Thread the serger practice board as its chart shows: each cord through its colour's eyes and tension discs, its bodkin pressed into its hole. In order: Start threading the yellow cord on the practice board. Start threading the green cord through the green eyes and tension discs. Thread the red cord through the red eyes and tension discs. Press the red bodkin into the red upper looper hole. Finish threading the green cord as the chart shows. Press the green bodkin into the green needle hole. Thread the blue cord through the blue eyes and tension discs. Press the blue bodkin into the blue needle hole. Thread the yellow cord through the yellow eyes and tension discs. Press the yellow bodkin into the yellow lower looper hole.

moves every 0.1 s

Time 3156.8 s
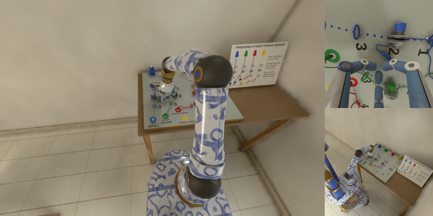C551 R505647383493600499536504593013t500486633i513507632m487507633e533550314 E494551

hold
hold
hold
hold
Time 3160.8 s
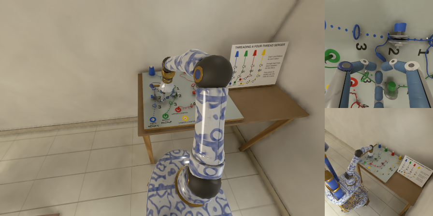C551 R505647383493600499536504593013t500486633i513507632m487507633e533550314 E494551

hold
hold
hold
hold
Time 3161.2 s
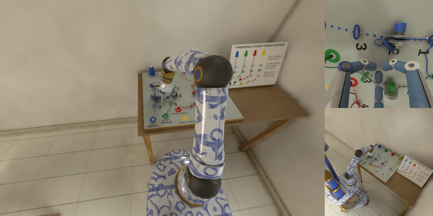C551 R505647383493600499536504593013t500486633i513507632m487507633e533550314 E494551

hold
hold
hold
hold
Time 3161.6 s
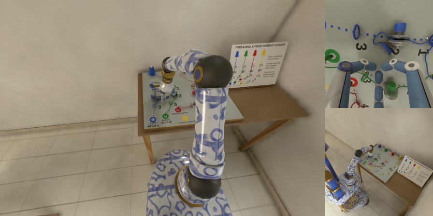C551 R505647383493600499536504593013t500486633i513507632m487507633e533550314 E494551

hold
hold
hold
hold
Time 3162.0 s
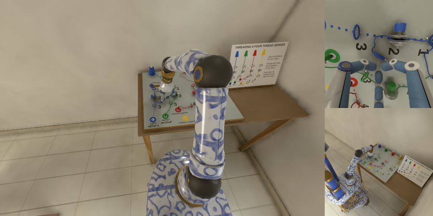C551 R505647383493600499536504593013t500486633i513507632m487507633e533550314 E494551

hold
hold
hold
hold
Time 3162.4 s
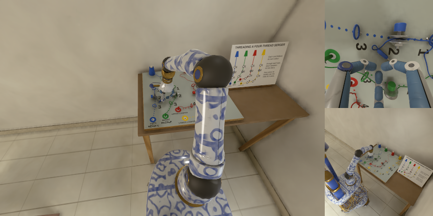C551 R505647383493600499536504593013t500486633i513507632m487507633e533550314 E494551

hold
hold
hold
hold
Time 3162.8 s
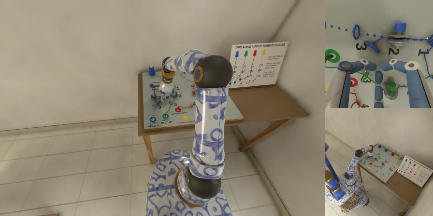C551 R505647383493600499536504593013t500486633i513507632m487507633e533550314 E494551

R496503500500507498500t500497500i502502500m498502500
R491507501500514496500
R489508501500517496500m498501500
R490508501500516496500
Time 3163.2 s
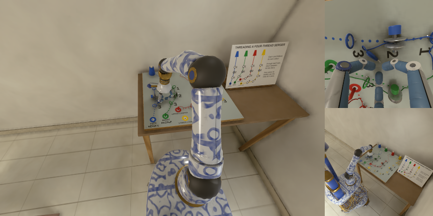C551 R502650383498600499552502586018t500483633i514509632m486509633e529551315 E494551

R494510501500510497500
R498511500
R500507500
hold
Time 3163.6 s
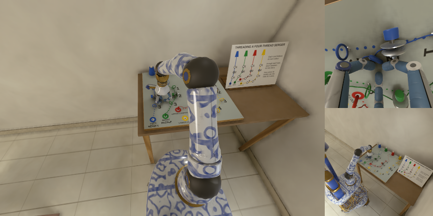C551 R500653384500600499559500581018t500483633i514509632m485508633e526552317 E494551

Ri501500501
hold
hold
hold
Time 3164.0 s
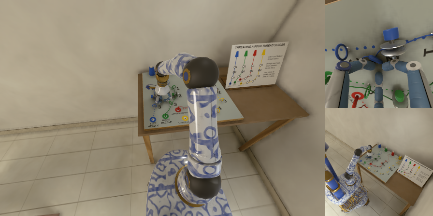C551 R500653384500600500559500581018t500483633i514508632m485508633e526552317 E494551

Ri502500502
R500498499
R500493499
R499491500500503500500
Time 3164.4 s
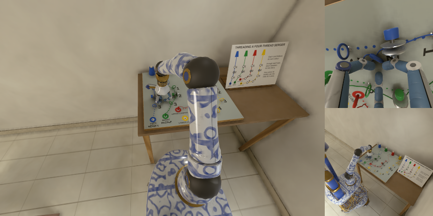C551 R500652383500600499559500581019t500483633i515508633m485508633e526552316 E494551

R496494500500510500500i499500500
R494498498500515500500i499500499
R493500498500517500500
R494502498500514500500
